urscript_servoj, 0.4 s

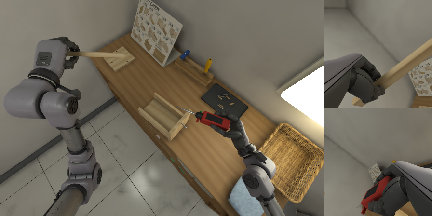R joints -32 33 136 57 -12 60, 403 -213 1075, 41 91 -3, 91 -41 -1, 35, tips 15 20 125, 23 71 125, 5 71 125, -13 70 122, -32 65 109. L joints 23 9 130 6 -69 0, 582 294 1249, 73 4 -68, -68 9 -73, 8, tips 15 -35 124, 21 -58 125, 5 -58 125, -12 -58 121, -30 -58 108. Torso joints 518. Base. Head 0 66. Camera 219 0 1608, 41 0 -91, 0 -100 0
servoj([-0.5565, 0.5753, 2.3744, 0.9985, -0.2020, 1.0480]) # right
rq_move(161) # right
set_thumb([0.015, 0.020, 0.125]) # right
set_index([0.023, 0.071, 0.125]) # right
set_middle([0.005, 0.071, 0.125]) # right
set_ring([-0.013, 0.070, 0.122]) # right
set_little([-0.032, 0.065, 0.109]) # right
servoj([0.4011, 0.1531, 2.2767, 0.1049, -1.2030, -0.0007]) # left
rq_move(233) # left
set_thumb([0.015, -0.035, 0.124]) # left
set_index([0.021, -0.058, 0.125]) # left
set_middle([0.005, -0.058, 0.125]) # left
set_ring([-0.012, -0.058, 0.121]) # left
set_little([-0.030, -0.058, 0.108]) # left
set_torso([0.518])
set_base([0.000, 0.000, 0.0000])
set_head([-0.0001, 1.1499])

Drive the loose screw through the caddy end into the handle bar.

servoj([-0.5517, 0.5711, 2.3737, 1.0017, -0.2050, 1.0454]) # right
rq_move(201) # right
set_thumb([0.022, 0.068, 0.102]) # right
set_index([0.021, 0.043, 0.115]) # right
set_middle([0.005, 0.055, 0.120]) # right
set_ring([-0.012, 0.062, 0.120]) # right
set_little([-0.032, 0.064, 0.109]) # right
servoj([0.4014, 0.1568, 2.2755, 0.1094, -1.1991, 0.0033]) # left
rq_move(255) # left
set_thumb([0.022, -0.078, 0.099]) # left
set_index([0.019, -0.027, 0.107]) # left
set_middle([0.005, -0.049, 0.121]) # left
set_ring([-0.012, -0.053, 0.120]) # left
set_little([-0.033, -0.056, 0.108]) # left
set_base([-0.036, 0.025, -0.2056])
